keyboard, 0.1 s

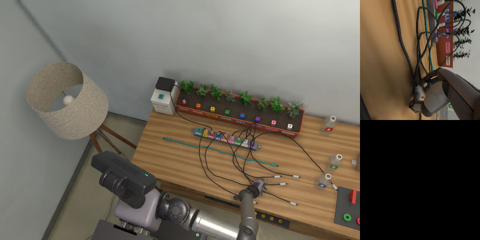R 199 1657 392, 48 86 -15, 29 0 96, 9, tips 14 24 90, 14 55 91, 5 36 62, -8 34 55. Base. Camera 2460, -13 89 45, 99 15 0

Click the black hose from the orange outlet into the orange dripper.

> z3
